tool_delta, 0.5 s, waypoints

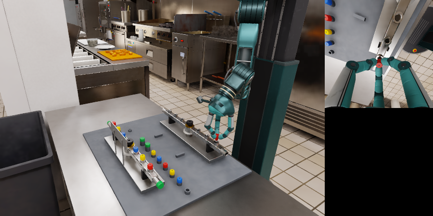R 212 447 751, -4 100 -5, 93 6 37, 11, tips 0 -14 151, 13 7 152, -12 7 151. Base. Camera 571, 0 41 91, 100 0 0

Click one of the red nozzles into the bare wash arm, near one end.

R501501522500500500499t500520488i471485478m528485479
